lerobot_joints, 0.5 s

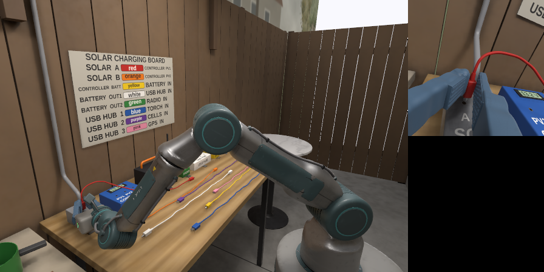R joints -46 50 94 -123 64 -31, 687 412 86, 100 -6 -7, -6 -100 2, 11. Torso joints 26. Base. Camera -73 662 513, 64 -72 -27, -74 -67 0
{"j1.pos": -46.2, "j2.pos": 49.7, "j3.pos": 94.1, "j4.pos": -122.5, "j5.pos": 64.2, "j6.pos": -30.8, "grip.pos": 13, "t1.pos": 25.7, "forward.pos": 0.0, "left.pos": 0.0, "turn_left.pos": 0.0}

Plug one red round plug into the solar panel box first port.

{"j1.pos": -46.1, "j2.pos": 51.5, "j3.pos": 93.8, "j4.pos": -123.1, "j5.pos": 65.0, "j6.pos": -29.4, "grip.pos": 0, "t1.pos": 25.7, "forward.pos": 0.0, "left.pos": 0.2, "turn_left.pos": 0.0}
